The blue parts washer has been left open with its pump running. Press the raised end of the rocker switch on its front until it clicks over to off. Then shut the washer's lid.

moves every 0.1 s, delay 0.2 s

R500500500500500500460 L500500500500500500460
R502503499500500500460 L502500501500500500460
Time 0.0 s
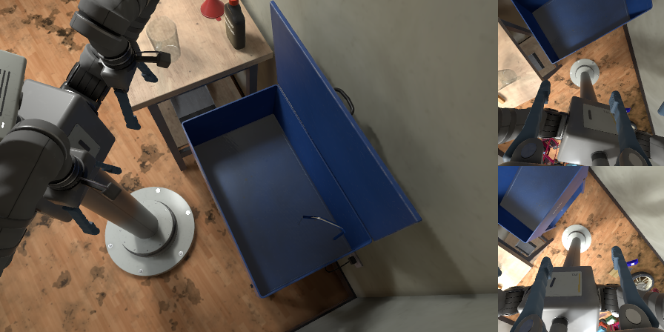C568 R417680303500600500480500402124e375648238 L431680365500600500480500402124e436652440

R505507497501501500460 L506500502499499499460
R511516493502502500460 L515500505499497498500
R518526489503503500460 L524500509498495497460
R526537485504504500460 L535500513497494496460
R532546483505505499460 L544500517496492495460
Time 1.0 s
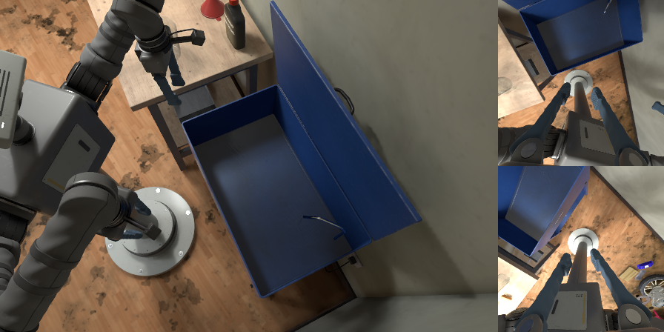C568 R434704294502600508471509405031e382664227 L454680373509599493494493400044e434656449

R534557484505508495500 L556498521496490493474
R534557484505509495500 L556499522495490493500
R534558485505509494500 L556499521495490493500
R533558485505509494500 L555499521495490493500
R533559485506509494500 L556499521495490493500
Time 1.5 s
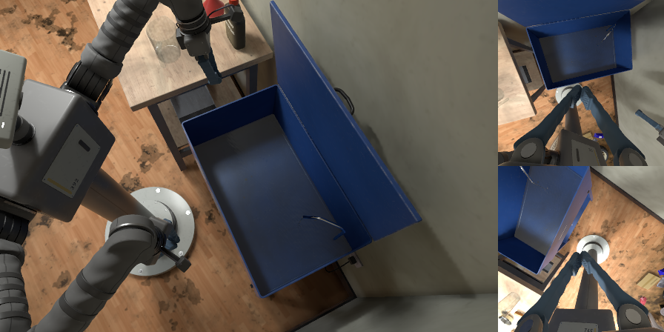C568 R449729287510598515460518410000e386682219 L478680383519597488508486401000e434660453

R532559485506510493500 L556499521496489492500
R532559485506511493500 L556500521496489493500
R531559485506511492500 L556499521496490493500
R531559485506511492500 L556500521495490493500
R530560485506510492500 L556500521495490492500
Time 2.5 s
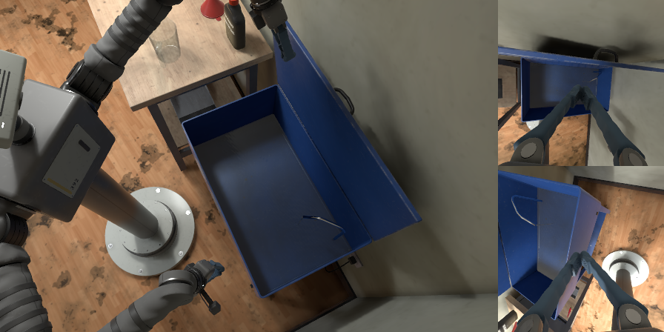C568 R476780274534590526442542430000e384718211 L527679401541590483532468411000e442667451

R522562481506510490500 L550502519496490493500
R521563481506510490500 L543502516497492494500
R519563481506510489500 L533501512497494495500
R517562480506510489500 L523500508498496496500
R515563479506510488500 L514500504
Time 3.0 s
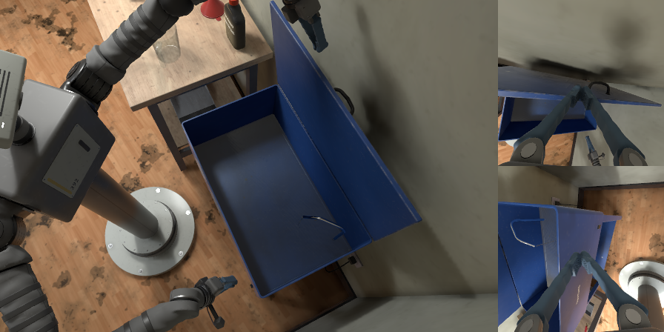C568 R485807266550582528439556444000e379736212 L548680410550585484542460418000e448670444

R514563480505510488500
R512565482505511487500
R511565484505511487500
R510562490505511487500
R511555496505510488500
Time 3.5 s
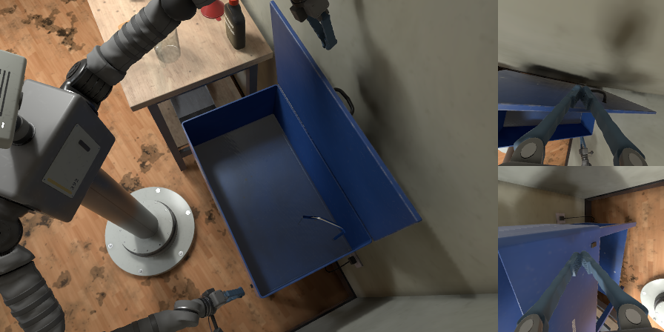C568 R492835258566570526442570458000e375755218 L553680411553583484543458420000e450670440

R510543502504508491500
R508530505503506494500
R506516504502504497500
R504508503
hold
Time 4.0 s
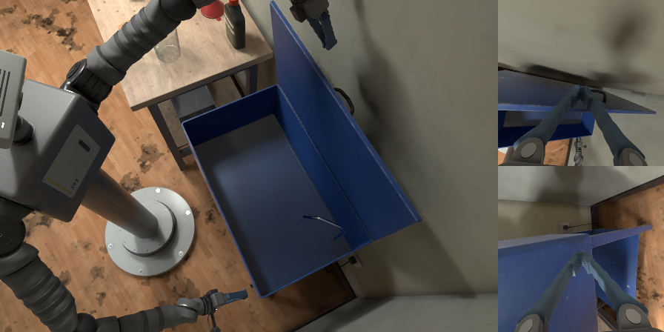C568 R495855257578559522448580470000e374771230 L553680411553583484543458420000e450670441

hold
hold
hold
R502503503
R504506507
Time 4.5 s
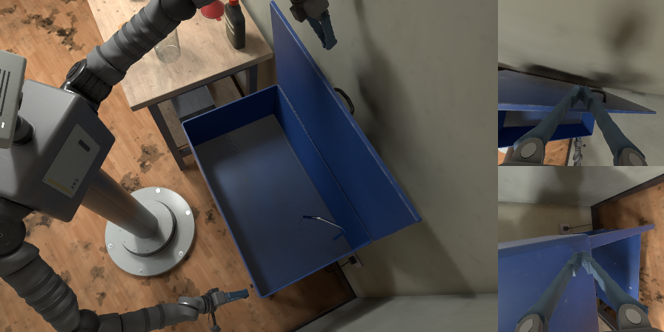C568 R496856258578559521448580471000e375773232 L553680411553583484543458420000e450670441

R507508509
R508507508
R509505506
R510503506
R510501506
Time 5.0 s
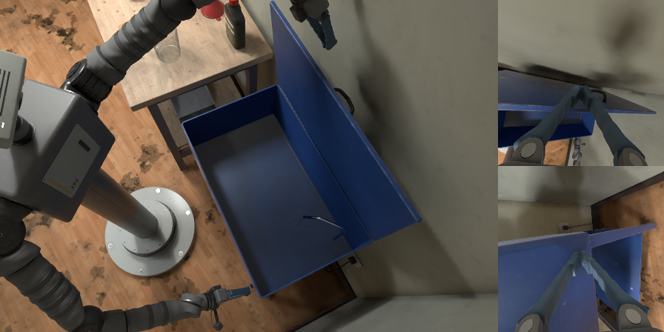C568 R498858261578558521448580471000e378774235 L553680411553583484543458420000e450670441

R509501505
R508500504
hold
L501501500
hold
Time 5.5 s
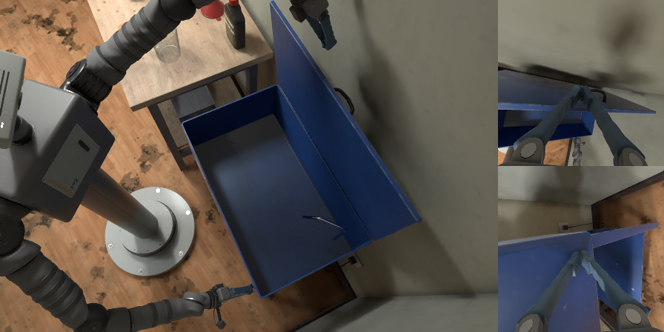C568 R500859262578559521448580471000e381773237 L553680411553583484542458420000e450670440

hold
R502500501 L502506500
R494500497 L502512501
R482500492 L501522501
R470500486 L499528500
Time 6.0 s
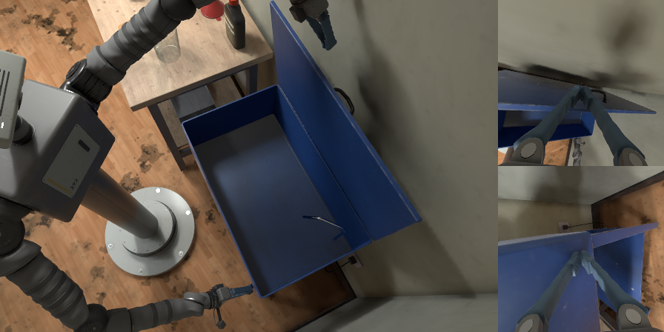C568 R500859262578559521448580471000e381773237 L553681411553583485543458420000e450671441

R464501481 L495533498500500501500
R466500483 L490533495500500502500e499522521
R472500487 L481530491501500503500
R480499491 L471524486501500504500
L459519480502500505500
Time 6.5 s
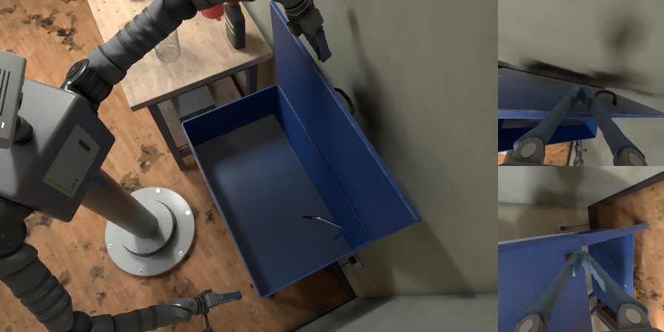C568 R488859256578559521448580471000e368776231 L551693410552584485543458420000e450678448

R495499498 L449517476502499506500
R499500500 L443517474503499507500
L441518472503500507500
L441522472503500507500
L442525473503500507500
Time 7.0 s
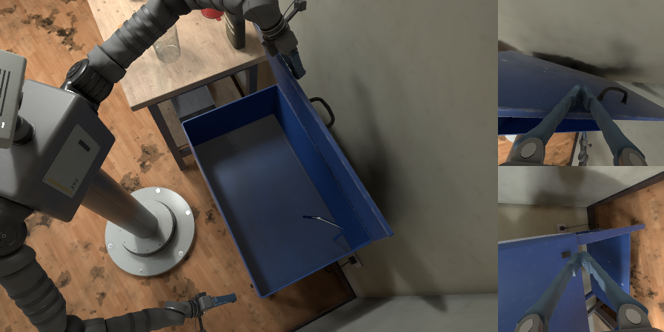C568 R484859254578559521448580471000e363775229 L532702401546588488547465419000e446682457

L444528474503500507500
L445531474502500507500
L447535475502500507500
L449538476502500506500
L451542477503500506500
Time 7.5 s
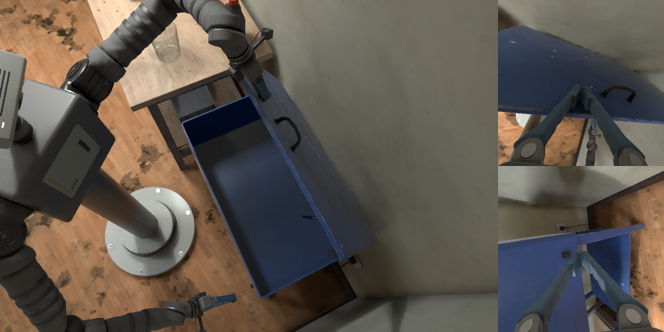C568 R484859254578559521448580471000e363775229 L508713390538592492550472418000e443684461

L453545478503499506500
L456547479503499506500
L458549480502499505500
L461552482502500505500
L463554483502500505500
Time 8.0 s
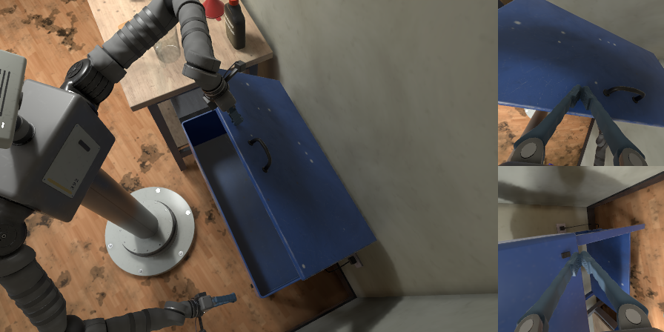C568 R484859254578559521448580471000e363775229 L487732380531595497553480417000e445688461

L466557484503500505500
L469558485503500505500
L472560487502500504500
L476559489502499504500
L479558491502499503500
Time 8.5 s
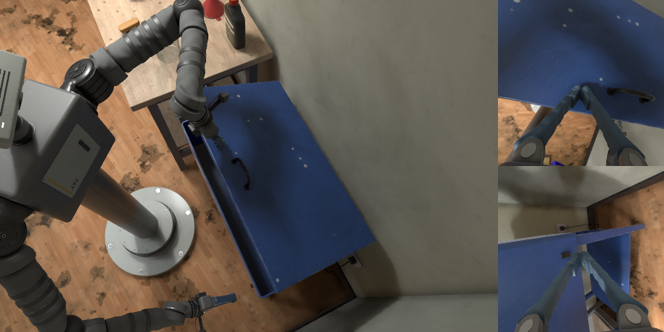C568 R484859254578559521448580471000e363775229 L472756373524597501554487417000e451695456

L483554492502500503500
L487550494502500503500
L490545496
L493540497501500502500
L495535498501500501500
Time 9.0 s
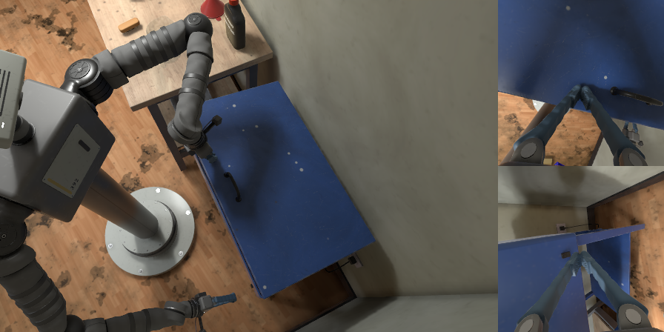C568 R484859254578559521448580471000e363775229 L464780369520598505555493417000e457706450

L497529498
L497524499501500501500
L498518499
L499513499
L499510500
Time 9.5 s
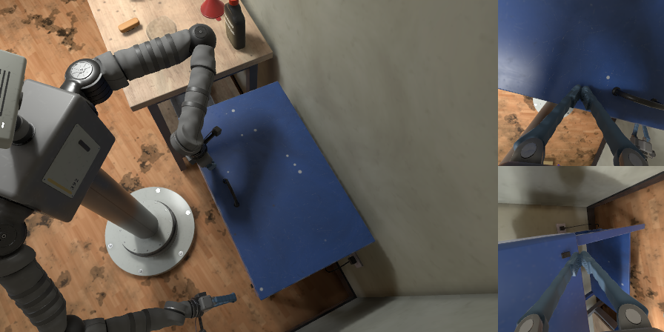C568 R484859254578559521448580471000e363775229 L462794369518598506556495417000e459714446

L500509500
L500508500
L500506500
L500504500
hold
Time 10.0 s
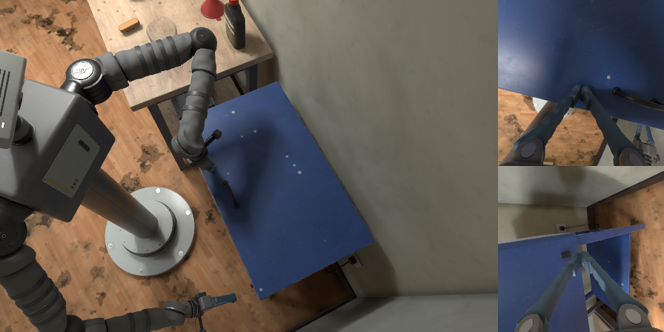C568 R484859254578559521448580471000e363775229 L462798368518598507556495417000e459716445

hold
R500500500500500500540 L500498500
R500500500500500500540 L500491500500499500540
R500500500500500500540 L500476500500499500540
R500500500500500500540 L500463500500500500540
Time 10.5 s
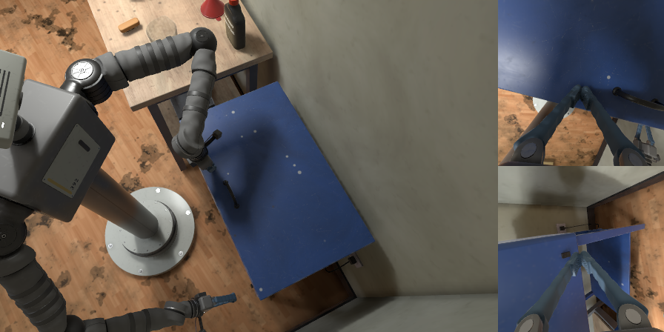C568 R484859254578559521448580471000e363775229 L462798368518598507556495417000e459716445

R500500500500500500540 L500454500500500500540
R500500500500500500540 L500454500501500500540
R500500500500500500540 L500463500501500501540
R500500500500500500540 L500474500501500501540
R500500500500500500528 L500486500500500501540
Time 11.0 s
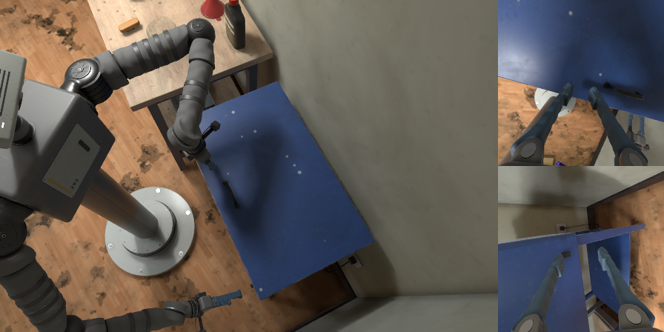C568 R484859254578558521448580471085e363775229 L462782368518598507556495417047e458708447

L500494500500500500540
L500498500500500500535
L500500500
hold
hold
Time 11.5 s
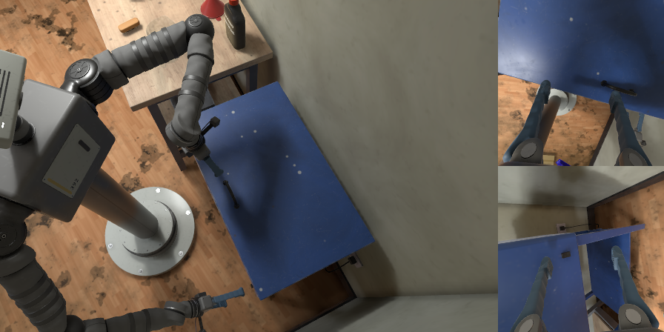C568 R484859254578558521448580471124e363775229 L462777368517598507556496417124e458704447

hold
hold
hold
hold
hold
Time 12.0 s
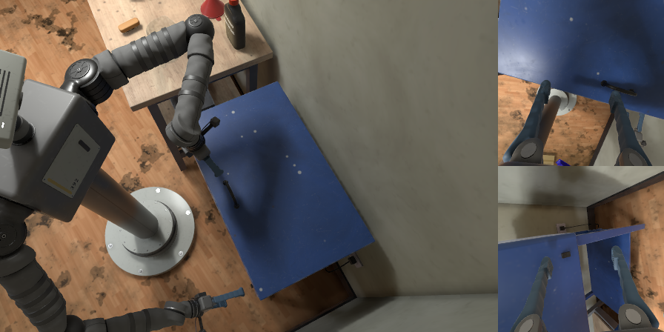C568 R484859254578558521448580471124e363775229 L462777368517598507556496417124e458704447

hold
hold
hold
hold
hold
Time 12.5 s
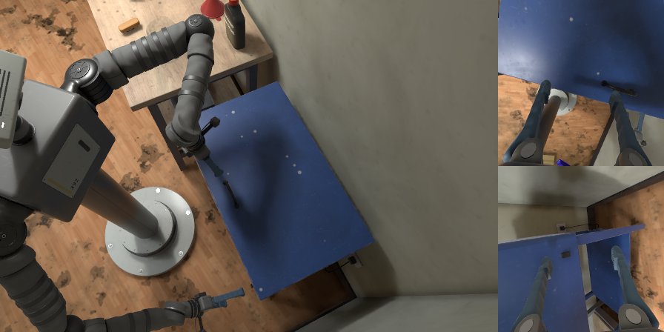C568 R484859254578558521448580471124e363775229 L462777368517598507556496417124e458704447

hold
hold
hold
hold
hold
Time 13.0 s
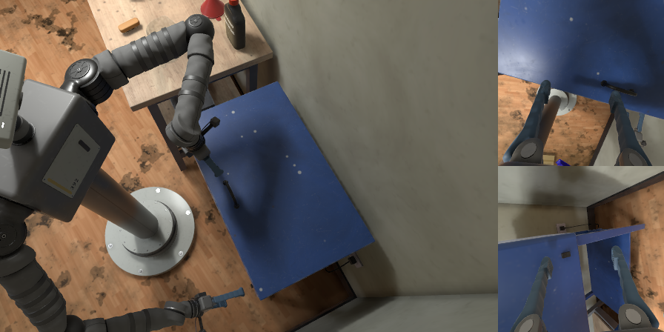C568 R484859254578558521448580471124e363775229 L462777368517598507556496417124e458704447

done
